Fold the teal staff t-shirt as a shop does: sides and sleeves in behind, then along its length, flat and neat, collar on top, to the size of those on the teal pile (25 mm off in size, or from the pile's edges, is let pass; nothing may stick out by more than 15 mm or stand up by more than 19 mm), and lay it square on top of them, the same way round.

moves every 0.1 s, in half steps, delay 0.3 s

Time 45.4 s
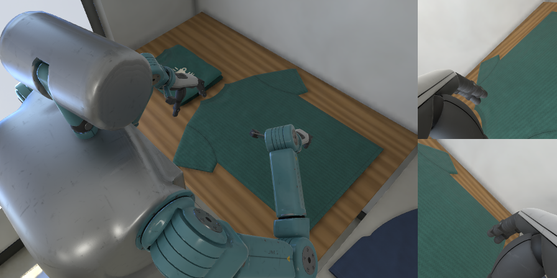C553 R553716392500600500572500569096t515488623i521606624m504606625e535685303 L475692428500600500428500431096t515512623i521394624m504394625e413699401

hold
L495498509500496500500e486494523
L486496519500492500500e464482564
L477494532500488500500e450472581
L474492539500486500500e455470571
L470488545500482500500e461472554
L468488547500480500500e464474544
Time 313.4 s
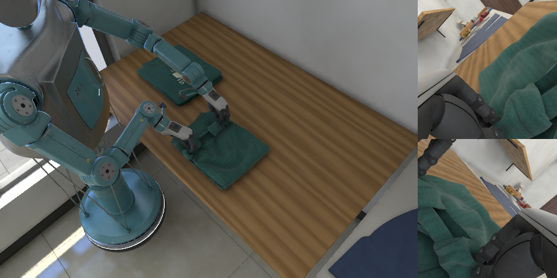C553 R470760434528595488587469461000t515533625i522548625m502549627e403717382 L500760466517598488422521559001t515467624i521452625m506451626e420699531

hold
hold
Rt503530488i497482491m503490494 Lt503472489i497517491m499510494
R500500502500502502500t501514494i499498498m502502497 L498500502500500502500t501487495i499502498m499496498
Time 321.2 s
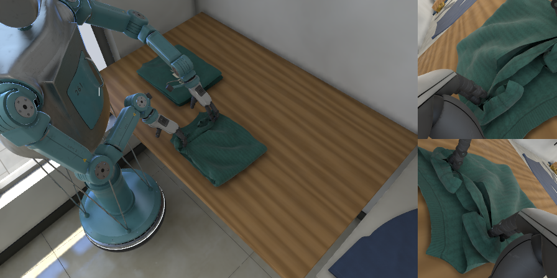C553 R447764448496600501595505471096t515488623i521607624m504607625e397720387 L479764481497600502420496560096t515512623i521394624m504393625e413697545

R493502507
L496500502
hold
Ri500499501m499501500
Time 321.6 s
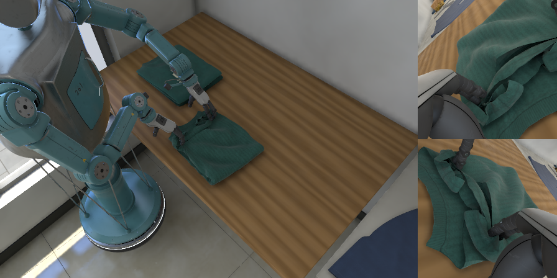C553 R445765449495600501596505474096t515488623i521606624m505606625e396720387 L477765483496600503420495560096t515512623i521394624m504393625e411697547

hold
hold
hold
Ri500499500
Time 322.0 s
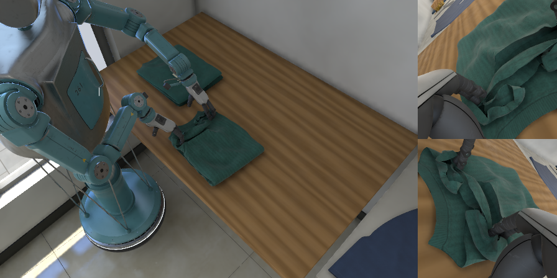C553 R445765449495600501596505474096t515488623i521606624m504606625e396720387 L477765483496600503420495560096t515512623i521394624m504393625e411697547

hold
R500490498 L502490500
R502478498 L502478500
R502468498 L502468498
R502464500i500501500 L502464498
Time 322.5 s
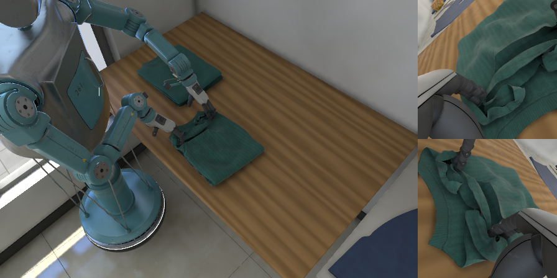C553 R445765449495600501596506474096t515488623i521605624m504607625e396720387 L477765483496600503420495560096t515512623i521394624m504393625e411697548

R502464498 L502464498
R502470498 L502470498
R502482500 L502480500
hold
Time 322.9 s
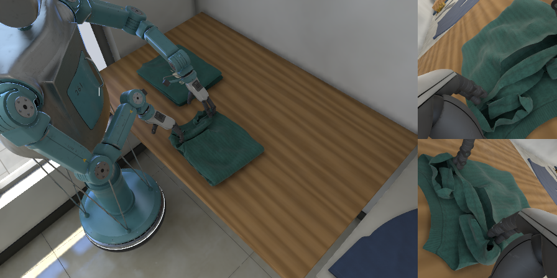C553 R445758449495600502596506474096t515488623i521606624m504607625e397720387 L477758483496600503420495560096t515512623i521394624m504393626e412695549

R500498500 L500500500
hold
hold
hold
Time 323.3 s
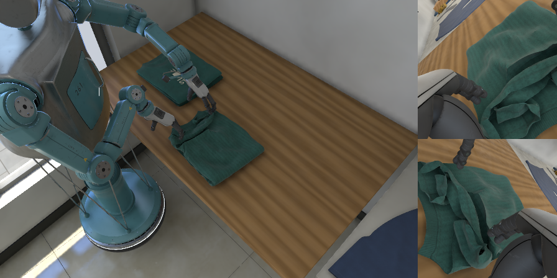C553 R446755449495600501596506474096t515488623i521606624m504607625e398720387 L478755483496600503420495560096t515512623i521394624m504393626e413694550

hold
R506500499500502498500t500509501i500496501m500496500 L506500497500502500500t500491501i500504501m500504499
R512500499500506498500t500515501i500491501m500490500 L509500493t500486501i500509501m500510499
R516500498500508498500t500516501i500487501m500488500 L513500491500502500500t500484501i500513501m500512500
R516500496498508500500t500514500i500487500m500488500e511494505 L513500491t500487500i500513500m500513500
R514500497500506500500t500514500i500488500m500488500e512494503 L513498491500502498500t500487500i500512500m500513501
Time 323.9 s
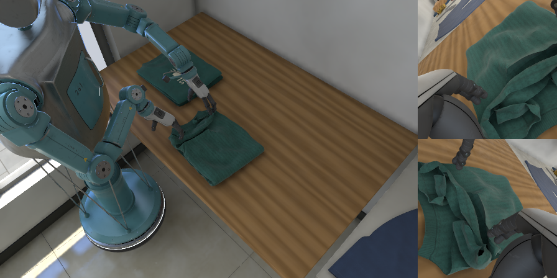C553 R447755449496600502596505472092t515495624i521602625m504603625e398719388 L478755482496600503421495561092t515505624i521399625m504398625e413694549

R514500499500506498500t500514500i500488500m500488500 L513498493t500486500i500512500m500512500
R514500497500506498500t500515500i500488500m500488500 L513500493498502498500t500485500i500512500m500512500
R516498498500506498500t500512500i500488500m500488500 L515500490t500488500i500512500m500512500
R516500496500508500500t500509500i500488500m500488500 L513500491500502500500t500490500i500512500m500512500
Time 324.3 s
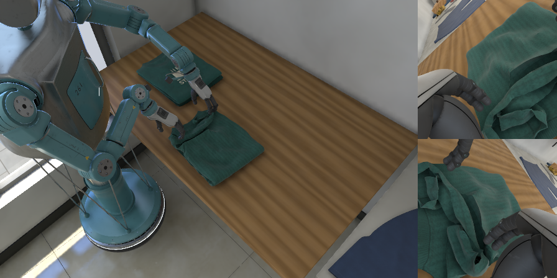C553 R450755448496600501594504467055t515515624i521584625m504585625e400719388 L481755480497600503421496562055t515486624i521417625m504415625e415694546

R514500497500508500500t500508500i500488500m500488500 L513498491500502500500t500492500i500512500m500512500
R514500497498506498500t500508500i500488500m500488500 L513500493500502498500t500491500i500512500m500512500
R514500499498506498500t500508500i500489500m500488500 L513500493498502498500t500494500m500509500
R516500498500508498500t500505499i500496499m500498499 L513500493t501494498i500505498m500502499
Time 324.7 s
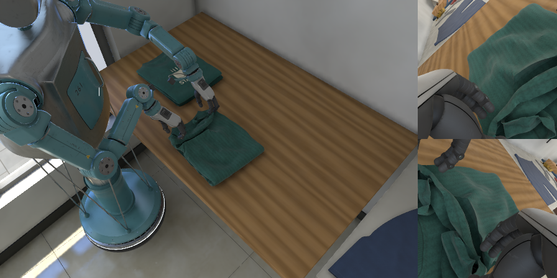C553 R453755447497600501593504462029t515526624i521569626m504571625e401718390 L484755478497600502422497563028t515474624i521431626m504430625e417694544

R516498496500508498500t500499500i500498500m500498500 L513498491500502498500t500501500i500502500m500502500
R514498497500506498500t500499500i500498500m500499500 L513498491500502498500t500501500i500501500m500501500
R514500497500506498500t501510497i500491498m500494499 L513500491t501491498i500507499m500505499
R514500497500506500500t500501500i500498500m500498500 L513500493500502500500t500500501i500501500m500502500
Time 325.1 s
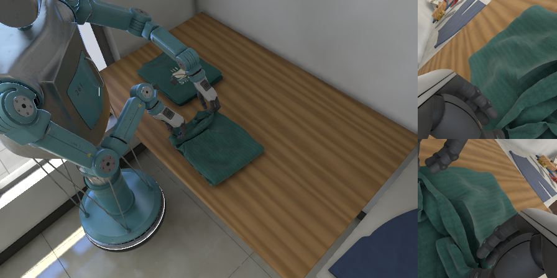C553 R456755447498600501591502458016t515532624i521562625m504565625e402717392 L487755477498600501423498564016t515468623i521438624m504435625e419694542

R516500496500508500500t500503499i500498499m500499499 L513500493500504498500t500498500i500501500m500501500
R516500498500508498500t501510497i499494498m500496499 L513500491t501490497i500506498m500504499
R514500499498506498500t500499500i500501500m500499500 L513500491498502498500t500498500i500501500m500501500
R514500499500506498500t501507498i500496498m500497499 L513500493t501490497i500506498m500504499
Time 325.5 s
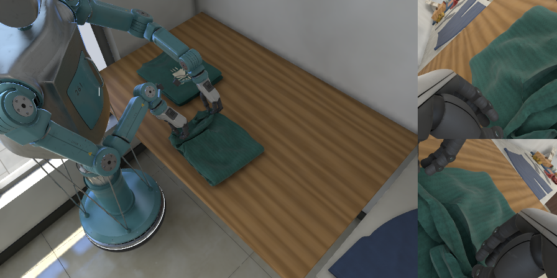C553 R459754446498600501589502454010t515535623i521558625m504561625e403717393 L490754475499600501424498565012t515466624i521440625m504438625e421694539

R514500497500506498500t499493503i501506502m500502501 L513500493t499507502i500495502m500499501
R516500496500508498500e514492503 L513500491500502500500
R514500497i500505502e518488500 L513500491
R510504497500504500500e516490496 L511504493500502498500
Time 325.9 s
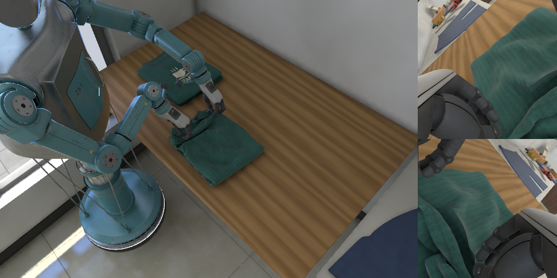C553 R462755446500600500586500449005t516538623i521557624m504559624e404716395 L493755473500600500425500566004t516461623i521443624m504441625e422694537

R508510495e511494493 L507510493
R505514493 L504514496
R505514493 L504512496
R506512495 L506512495
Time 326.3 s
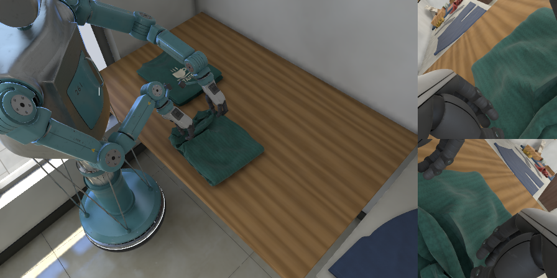C553 R464755445500600500585500447012t515534625i521560625m504560625e408714394 L495755471500600500426500567012t515467624i521440626m504440625e424693534

R506512495 L505514493
R506512495 L505514493
R504512496 L504512496
R502508496 L504508498
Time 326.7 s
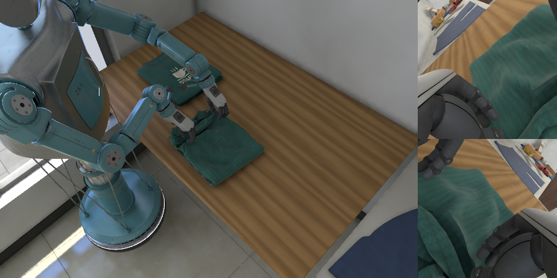C553 R466758444500600500585500447012t515534625i521560625m504560625e408714393 L496758470500600500426500567012t515467624i521440626m504440625e424694532

hold
hold
hold
R506502495 L498502502
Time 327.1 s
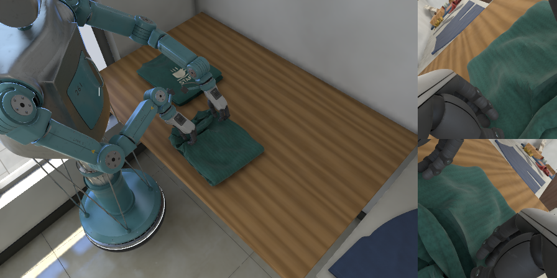C553 R466760443500600500585500447012t515534625i521560625m504560625e407714393 L496760470500600500426500567012t515467624i521440626m504440625e424695530

R511504489 L498506502500500502500
R513504485 L498508502
R513504485500500502500 L498508500
R513504485 L498508500
R511506487 L498508502
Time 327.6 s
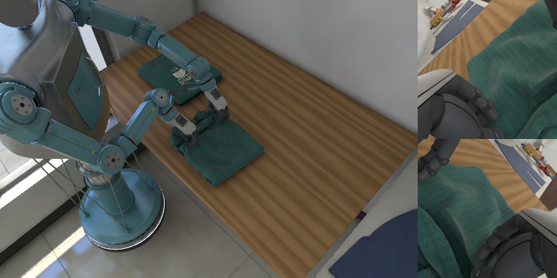C553 R468761441500600500585500447012t515534625i521560625m504560625e408714392 L496761470500600500426500567012t515467624i521440626m504440625e424695530

R507508491 L500510502
R502510498 L500512500
R500512500 L500512500
R500514502 L498512500
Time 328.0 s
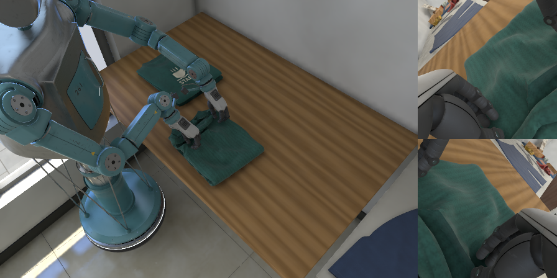C553 R470762439499600500585501447012t515534625i521560625m504560625e408714390 L496763470500600500426500567012t515467624i521440626m504440625e424696530

R500514500 L500512500
R500514500 L500512498
R500514500 L500512500
R498514500 L500512500
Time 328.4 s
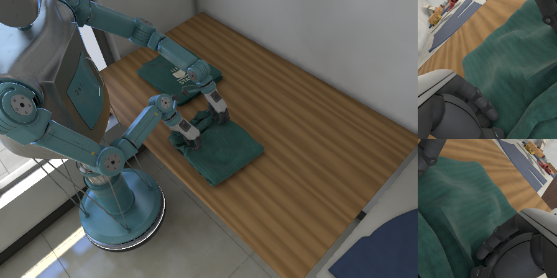C553 R470764439499600500585501447012t515534625i521560625m504561625e408714391 L496765470500600500426500567012t515467624i521440626m504440625e424696528

R498514500 L500512500
R500514500 L500512500
R500510500
R500508500
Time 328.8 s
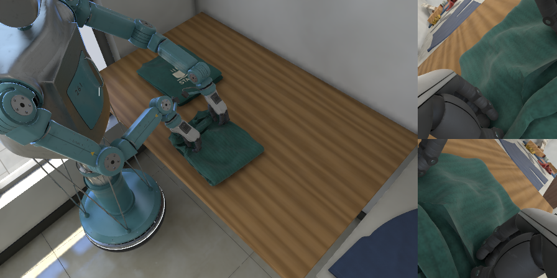C553 R470767439499600500585501447012t515534625i521560625m504561625e407715391 L496767470500600500426500567012t515467624i521440626m504440625e424697527

hold
Rm501499500 L498508502t500499500
Lm499499500
Rt501498499i500501500m501500500 Lt500500501i501498500m499498501
R498508500t502492500i500508500m500507501 Lt500507500i501491499m499491500
R496508502t502485500i500515500m500515501 L496508504502500502500t501514500i501484499m500484500
R494506505t502477499i500523499m500522500 L495508507t501523499i500476499m500476499
R494506503t501471499i500529499m500528499 L493506507t501530499i500471499m501472499
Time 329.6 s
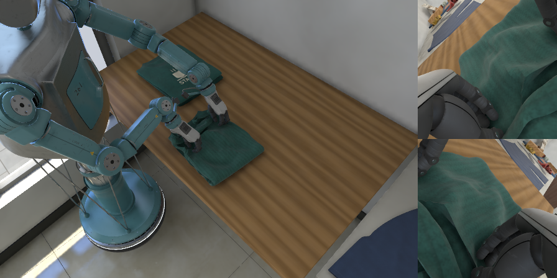C553 R470767439500600500585500447012t514533624i521560625m505560625e407715391 L496768470500600500426500567012t515467625i521440625m504440625e424697527

R494506501t500467497i500532497m500531497 L493506507t501534497i499468497m501470497
R494506501t500467496i500533496m500532496 L494506505t500535495i499467496m501470496
R496506500t500470494i501532493m500531494 L494506505t500532493i499470495m501470495
R496504502t500472491i501527492m499529494 L494504505t503527491i500474492m501473495
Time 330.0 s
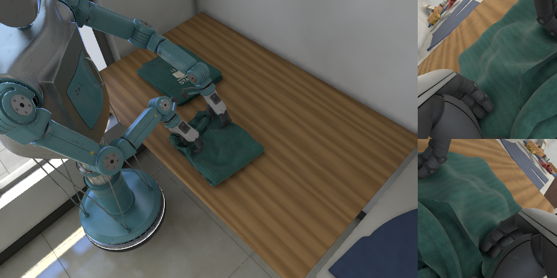C553 R469768440500600500585501447058t517510623i521583624m505583624e406715392 L495768471500600500426499567058t516488624i521417624m504415624e423697528

R494504503t500479492i501518493m499521496 L494504505t501513496i500485493m500481497
R494502503t499493497m499511498 L494502505t499493503i501496497m500492499
R494502503t499512506i500493505m500501502 L494500505t497485507i501511506m499501503
R494502503t499516508i500485508m500494504 L496500504t498488505i501515508m499507504
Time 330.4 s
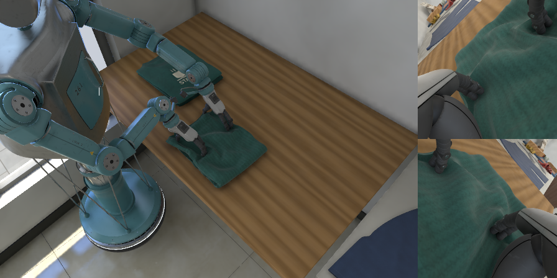C553 R467768441499600500585501447096t517472616i521621616m504623618e406715392 L494769472499600501426499567096t518528616i521378616m505376618e422698530

R494500503t499514506i500485508m500490505 L496500504i500514508m499511505
R494500505t500508503i500488506m500488505 L494502505t500497501i500511505m500513505
R492502505i500490504m500487504 L493502507i500509503m500513504
R492504505t500502501i500492503m500487504 L493504507i500508502m500512503
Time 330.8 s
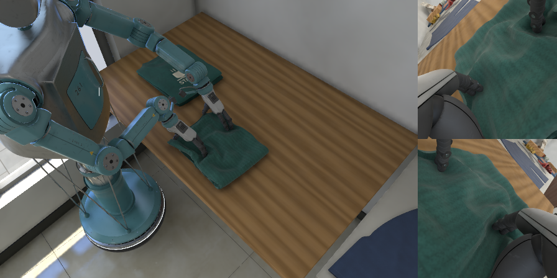C553 R466768441500600500585500447096t516482621i521614621m504624620e405716392 L493768473500600500426499567096t515515622i521387621m504378621e421698531

R492506505i500493502m500488503 L493506507i500506502m500511502
R492506505502500504500m500489502e502498498 L495506507i500503501m500509502
R490506505m500490502 L493506509m500508502
R490506505i499498501m500490502 L493508507i500501500
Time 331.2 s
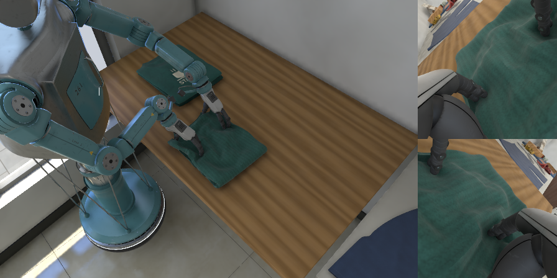C553 R465768442501600500585499447096t515488623i521604625m504612625e405716393 L492768474500600500426500567096t515513623i521396625m504390625e420698533

R490508505 L493508507m500506501
R490508505i499499500m500492501 L493508507i500499500e503496508
R490508505i500499500 L491508509i500499499e503494508
R490508505i500500499m501493501 L491508509e499498506
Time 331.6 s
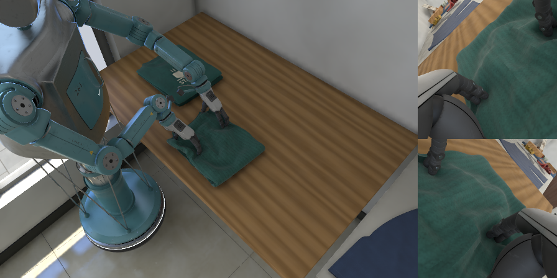C553 R464767443500600500585500447096t515488623i521603625m504607625e405716393 L491768475501600500426501567096t515513623i521397625m504393626e420698534

R490508505i500501500 L491508509502500504500i499501500m501505501
R490508505 L493508507i499502500
R490508505i500501499 L493508507i499504501
R492508505i500499499m500494501 L493508507i500505501
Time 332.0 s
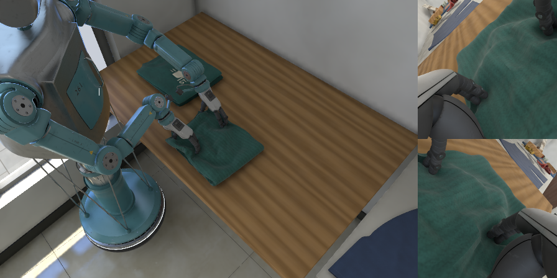C553 R463768443500600500585500447096t515488623i521603624m504605625e404716393 L490768476501600500426501567096t515513623i521396624m504394625e419698536

R492508505 L491508509i500506502
R490508505 L491508509i500507502m500504500
R490508505i501502498 L493508509i500507502
R490508505i501503498m500495501 L493508507i500507502
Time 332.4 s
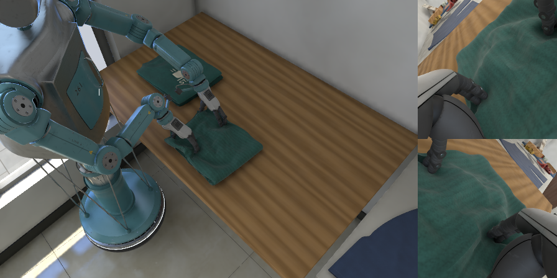C553 R462768444500600500585500447096t515488623i521603625m504606625e404716393 L489768476500600500426500567096t515513623i521398624m504394626e419698537

R492508505i501504498 L495508507i500507501
Li500507501m500501500
Ri500505498 L496508504m500500501
Rm500496502
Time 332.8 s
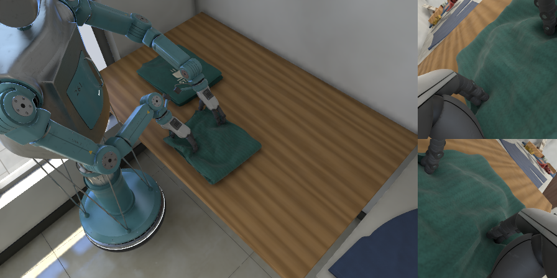C553 R461768445500600500585500447096t515488623i521603625m504605625e403717394 L488768477500600500426500567096t515513623i521402626m504396625e418698538

Ri500505498 Li500506501m500499501
Ri501505498
Ri501505498m500495501 Li499507501m500499500
Ri501505498 Lm500499500
Lm499498500
hold
Ri500505498 Li500505501
Lm500497499
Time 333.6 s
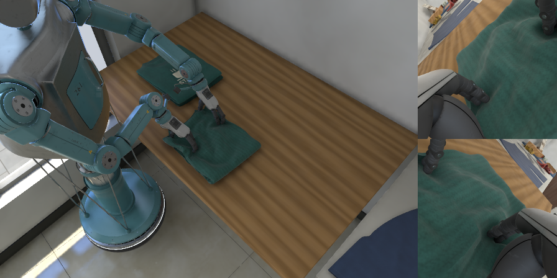C553 R460768445500600500585500447096t515488623i521606624m504607626e403717394 L487768477500600500426500567096t515513623i520405626m504395626e418698538

Rm500494500 Li501505501
hold
Lm500497500
Ri501502499
Lm500497500
hold
Ri500502499
Rm501494502
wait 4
Lm499497500
hold
hold
Rm500495501
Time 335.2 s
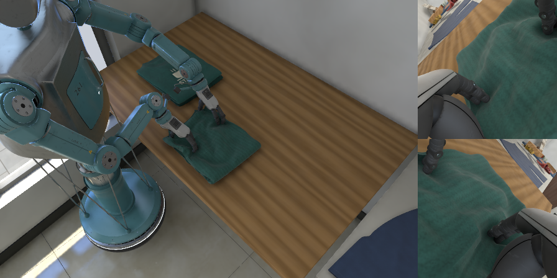C553 R460768445500600500585500447096t515488623i521605624m504606625e403717394 L488768478500600500426500567096t515513623i521405626m504393625e418698538

hold
hold
hold
Lm500498499
hold
hold
Lm500499500
hold
hold
Ri500502499
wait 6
Lm500499501
Ri501503498
hold
Ri501503498
Ri500504498
R498504500i500504498m500496501 L498506502
R498498500i500505497 L498498502
R498488500 L498488502m499499499
R498478500i500505497 L500480502
R500474500 L500474500
R500474500i500501500m500501500 L500474498i500493499m500501500
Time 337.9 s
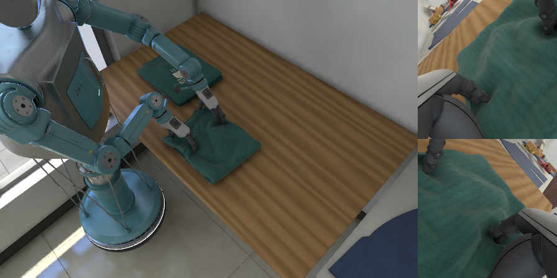C553 R460766445499600500585501447096t515488623i521606624m504605626e403717394 L487767478500600500426499567096t515513623i521407627m504393626e418697539

R502480500i500499500m500503499 L500480500i500487498m501501500
R502490500 Li500487497
Rm500503499 L500496500i500492498
Li500497499
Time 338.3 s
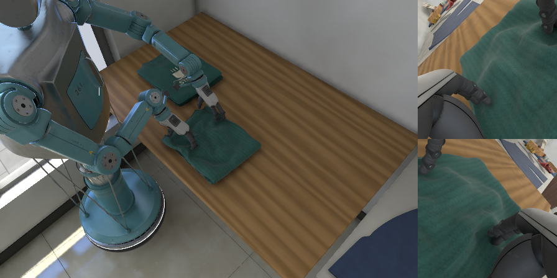C553 R460762445499600501585502447096t515488623i521607624m504603626e404716393 L487762478499600501426499567096t515513623i521406627m503393625e418695541

Rm500501500
hold
R498500502t500503501i500492502m500496500 Lt500491502i500504501m500504500
R494498505500498500500t500508501i500486501m500490500 L496500504t500486501i500510501m500510500
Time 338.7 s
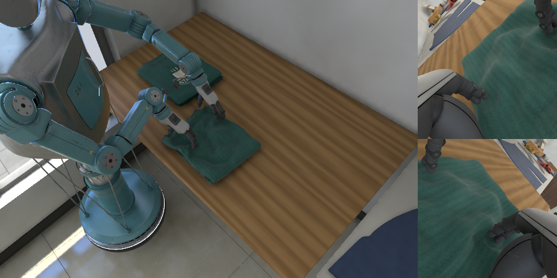C553 R460761445499600501585502447096t515488623i521605624m504607625e404716393 L487761478499600501426499567096t515513623i521395624m504394625e418695541

R491496509500496498500t500511501i500484501m500488500 L493498507t500484501i500512501m500513500
R489496511498494498500t500512500i500488500m500488500 L489496509500498498500t500488500i500512500m500513500
R487496513498492496500t500512500i500490500m500488500 L487494511t500488500i500511500m500513500
R487494515498492496500t500512500i500494500m500488500 L487494511498498498500t500494500i500511500m500512500
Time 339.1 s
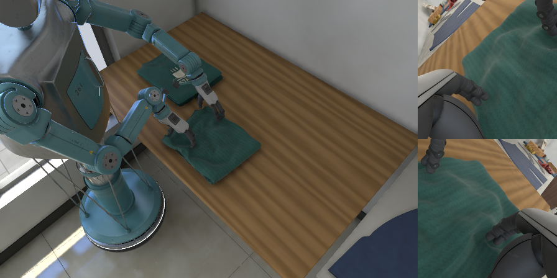C553 R459761446499600501586501449082t515497624i521590625m504596625e404716393 L486761479499600501426499567078t515498624i521406626m504404625e418695542

R486494517498492496500t500506500i500495500m500495500 L485494513t500495500i500504500m500505500
R484494518500490496500t500505500m500495500 L485494513498498498500t500497500i500504500m500504500
R482494518500490496500t500501500m500499500 L485492515t500495500m500501500
R483494516498490496500t500509500i500494500m500496500e502500500 L483492514498498498500t500486499i500508500m500504500
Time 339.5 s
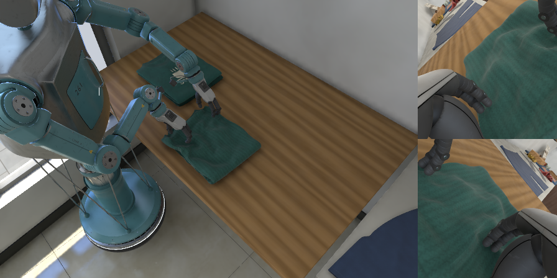C553 R457759449502600499588498453061t515508624i521583625m504585625e403717394 L484760481500600500425500566059t515490624i521416626m504416625e415695546

R484492518498492498500t500502500i501500500m500498500 L485494513t500497500i500502500m500501500
R485494515498492498500t500509500i500495500m500497500 L485494513498498498500t500503500i500499500
R487494515498492496500t500498500i500503500m499500500 L487494511
R489496511498492496500m500501500 L489496509
